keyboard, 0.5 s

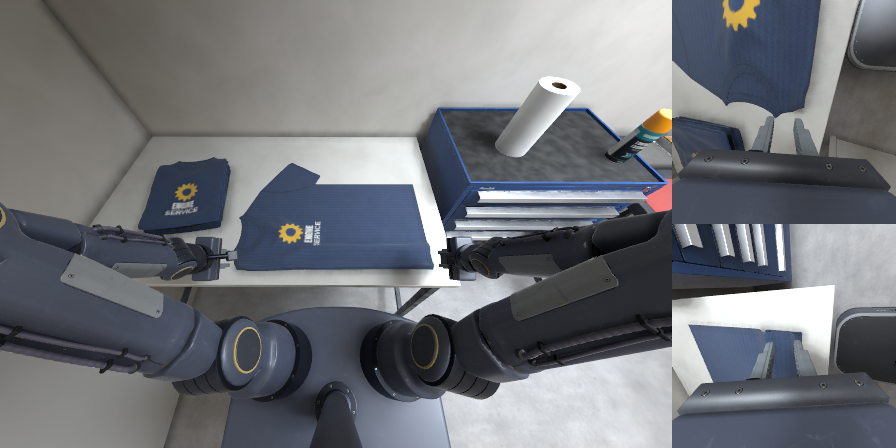R 328 634 280, 0 92 39, 0 39 -92, 28. L -337 632 280, 0 91 40, -1 40 -91, 28. Base. Head 0 57. Camera 1537, 0 84 54, 100 0 0

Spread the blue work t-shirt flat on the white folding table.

R> a3 r13 w30 k4 z5 L> d4 r12 w30 k4 z5
